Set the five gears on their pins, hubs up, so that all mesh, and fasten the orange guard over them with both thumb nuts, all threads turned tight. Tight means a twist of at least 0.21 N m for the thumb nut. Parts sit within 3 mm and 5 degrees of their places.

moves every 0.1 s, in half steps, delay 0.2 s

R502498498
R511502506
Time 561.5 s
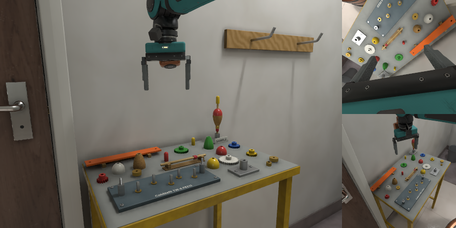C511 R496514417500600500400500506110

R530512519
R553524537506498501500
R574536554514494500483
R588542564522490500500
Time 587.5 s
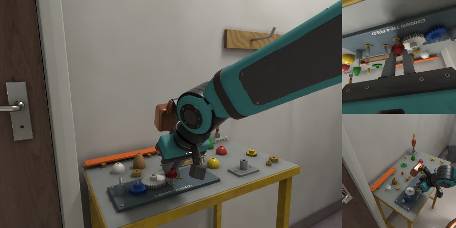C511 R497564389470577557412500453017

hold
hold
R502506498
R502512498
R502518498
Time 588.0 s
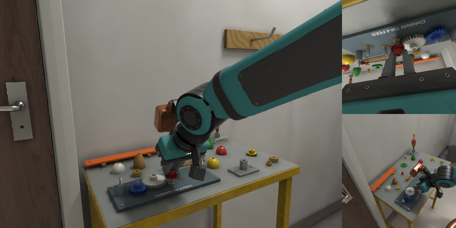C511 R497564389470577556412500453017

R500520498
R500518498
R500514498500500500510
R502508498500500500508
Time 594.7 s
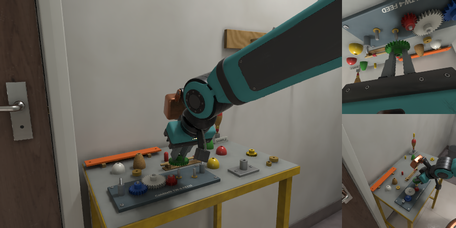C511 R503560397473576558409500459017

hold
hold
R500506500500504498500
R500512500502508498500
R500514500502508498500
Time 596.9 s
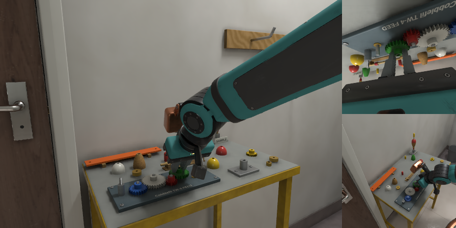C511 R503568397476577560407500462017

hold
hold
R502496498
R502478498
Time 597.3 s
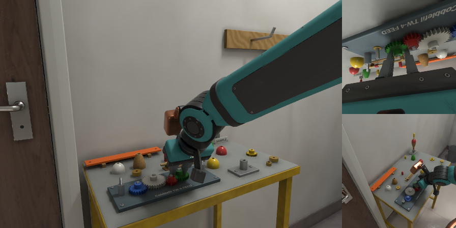C511 R503569397477576560407500463025

R504456501
R522432512500502500500
R544422529500504500503
R571432549500508500500
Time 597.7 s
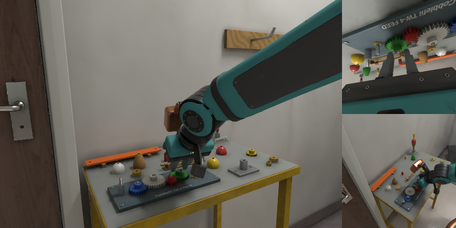C511 R504564398477577560407500463025

R590450562500510500504
R603470569500512500500
R608482573500512500503
R610488574500514500500
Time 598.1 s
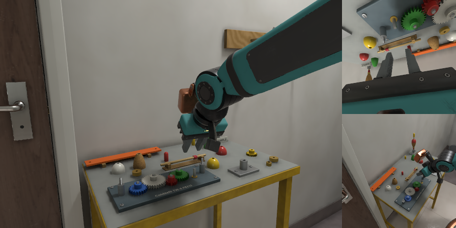C511 R517554407479577560405500468030

R610494574500514500500
R610496574500514498500
R610498574502514498503
R612502574502512498500
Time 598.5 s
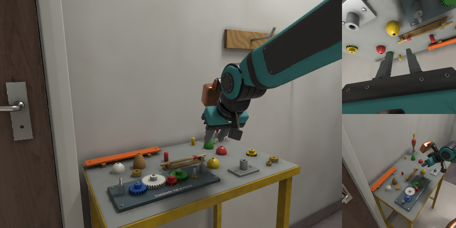C511 R535553420483577561403499475033

R611506576500512500500
R610508574500512500500
R606512571500512498500
R594516563
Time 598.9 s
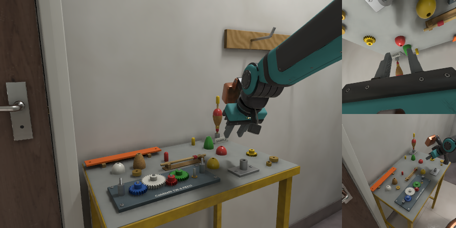C511 R553554433487577562402499481036

R580520553502506498500
R557528539
R537530524
R518524511
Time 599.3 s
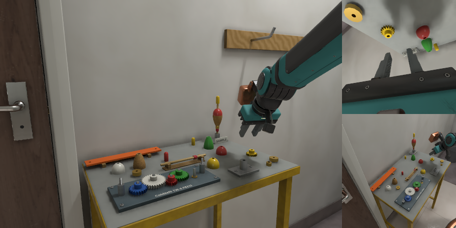C511 R568558443490577563401500485036

hold
hold
hold
R502516498
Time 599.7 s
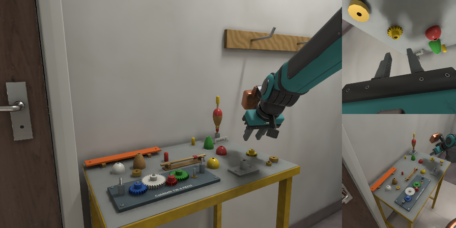C511 R569561444491577563401500485036

R501534496
R502548498
R500552498
R500542498
R500532498
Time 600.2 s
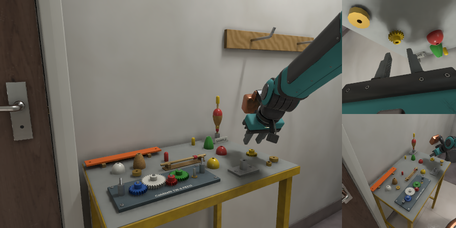C511 R570566444491577563401500486036

R499516496
hold
hold
R500498498500500500464
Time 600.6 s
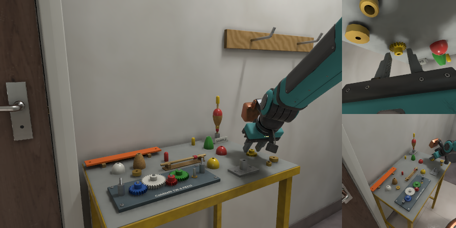C511 R569572444491577563401500486036

hold
hold
hold
hold
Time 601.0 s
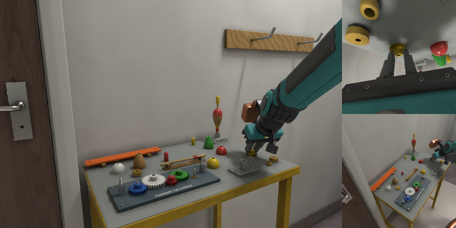C511 R569572444491577563401500486018

hold
R500472500
R498446498500498500500
R485414486500494500500
R469400473500490500500
R443410451500484500500
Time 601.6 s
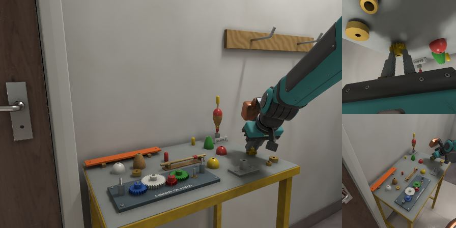C511 R569565443490577563401500484018

R419432431500480500500
R400458418500478502500
R391476411500478502500
R389488408500478502500
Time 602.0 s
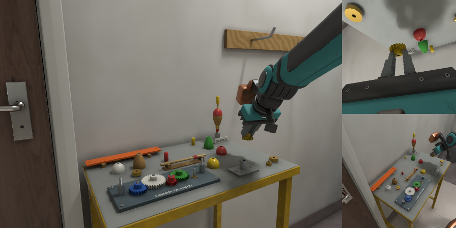C511 R559553436485577562403501476018

R389494408500476502500
R388500406498476502500
R388502406498476500500
R389508408498478500500
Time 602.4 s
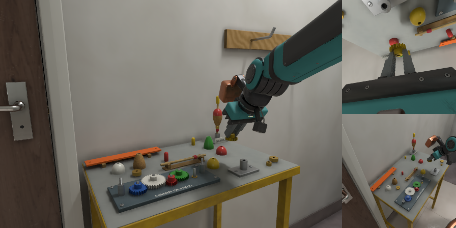C511 R541551421477577560407501464018

R393514411500480500500
R405524419500484502500
R419532431498488502500
R443540453
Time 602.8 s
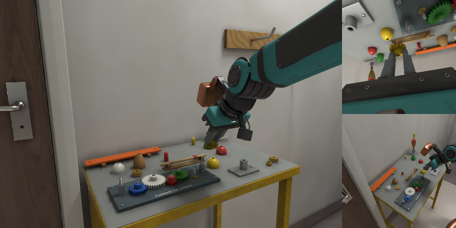C511 R523553406471577556412501453018

R467544471
R485532486
hold
hold
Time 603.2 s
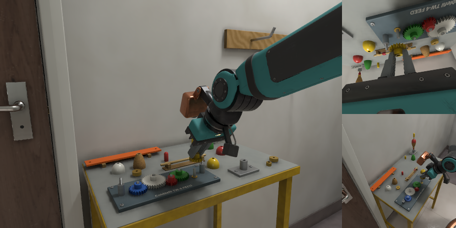C511 R514560398468577555414500450018

hold
hold
R500506498
R500514498
R498516498
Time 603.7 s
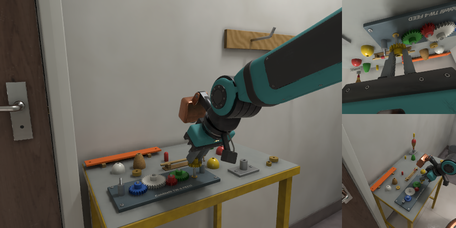C511 R513561398468578554414500450018

R498512500
R500506498
hold
R501502496
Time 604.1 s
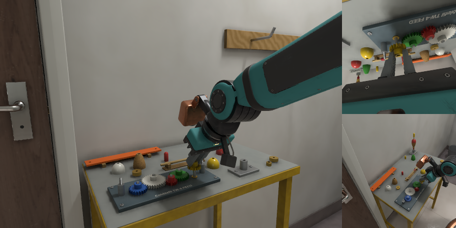C511 R513563398468577554414500450018

R502502498
R502502498
R500502498
hold
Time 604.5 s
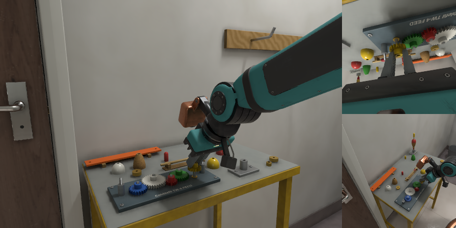C511 R513564398468577555414500450018

hold
hold
R500506498
R500514498
R500520498
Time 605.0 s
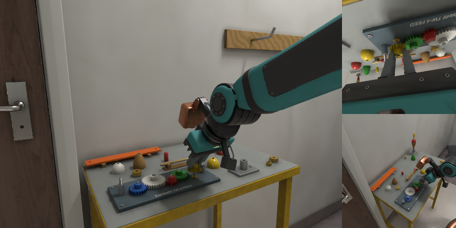C511 R513565398468577555414500450018

R500520498
R500516498
R500514498500500500510
R500508498502500500507
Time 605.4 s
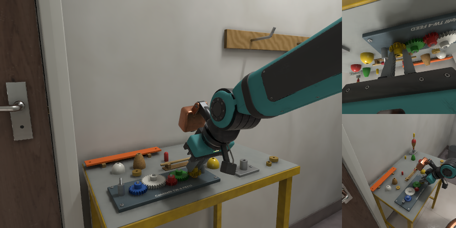C511 R513568398468577554414500450018

hold
R502500498500500500500
hold
hold
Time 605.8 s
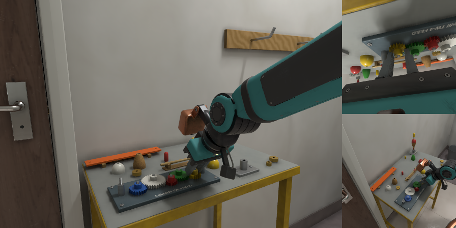C511 R513569398468577555414500450025

hold
R500476500500498500500
R498452500500492500500
R485430509500480500500
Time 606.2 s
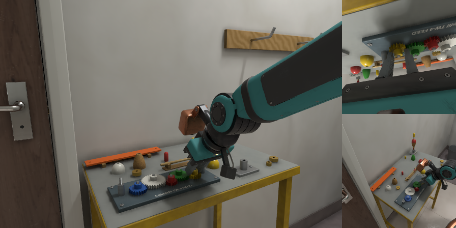C511 R513569398468577555414500449025

R471426517500466500506
R454436528500456500500
R445450536500452500505
R441464537500450502500
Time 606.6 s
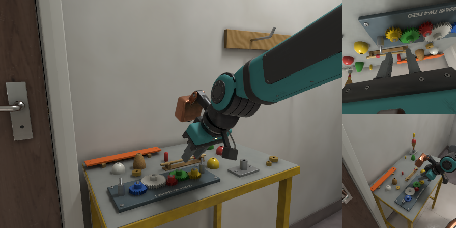C511 R509558400460578549423500436031

R442474539500450502504
R441480537500450502500
R441484537502450502505
R443486534500450502500
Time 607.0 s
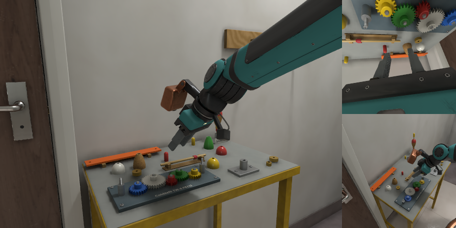C511 R500553407448578535444500417040

R445488534500450500505
R447488536500450500500
R447490536500450500504
R447490536500450502500
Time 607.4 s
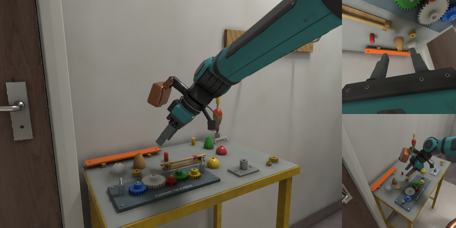C511 R489551414439578516474500403054

R447492534500450502504
R445492534500452502500
R445492536500452500500
R443494536500452500500
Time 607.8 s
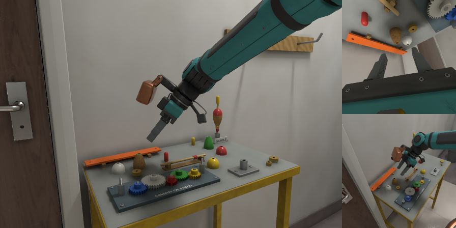C511 R479550420437578499503500400058

R444494538500450500500
R440496541498450502500
R437496544498452502500
R433500546498456500500
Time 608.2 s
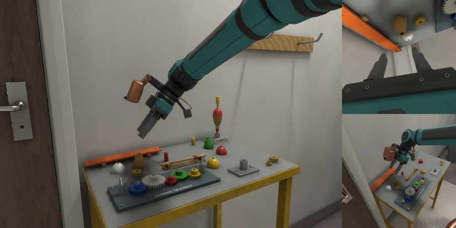C511 R471549426440578483528500404058

R433502546500462500500
R444512538500474500500
R458518528
R478514516
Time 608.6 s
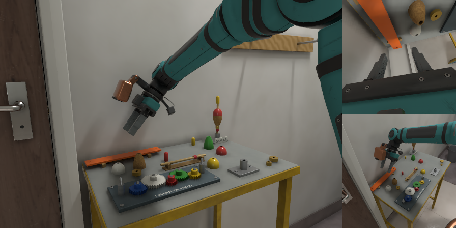C511 R460550434445578469549500413058

R491506506
hold
hold
hold
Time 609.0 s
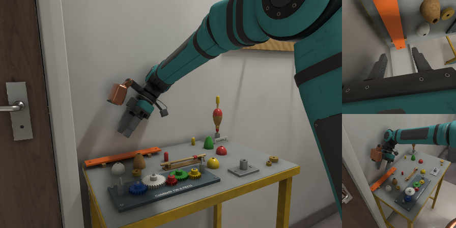C511 R456553436446578468550500414058

R502516500
R502538500
R502564500
R502576498
R502574498
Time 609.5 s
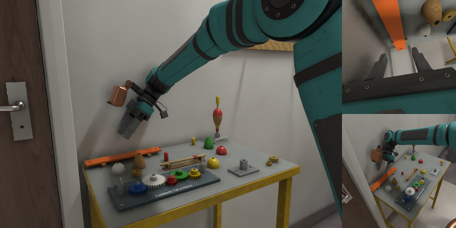C511 R456557436446577468550500414058

R502564498
R502548498
R502534498
R502518498
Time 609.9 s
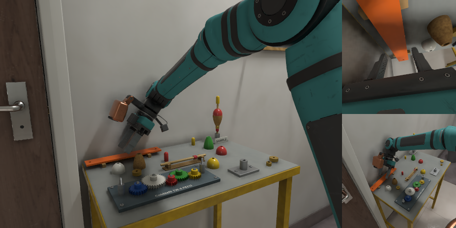C511 R456569436446577468550500414058

hold
hold
R502496498500502500460
R502496500500502500460
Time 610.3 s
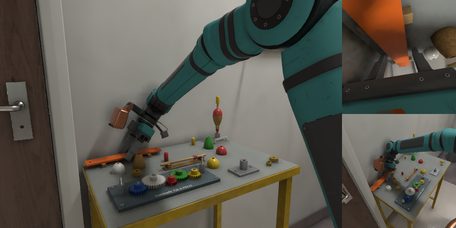C511 R456573436446577468550500414058

R502496500500500500460
R502496500500500500490
R502496498500500500490
R502496498500500500490
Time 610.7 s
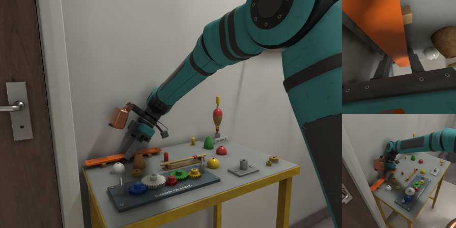C511 R456573436445578468550499413039

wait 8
R502472498
R505448495
R515420481
R530408462
R550420437500502502500
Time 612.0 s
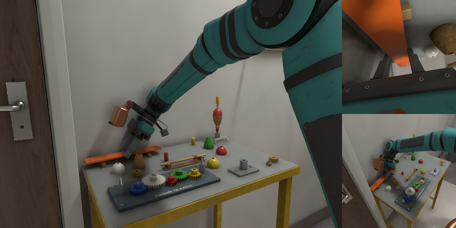C511 R457566435446578468550499413039

R566440413
R576466400
R581480395
R583490392
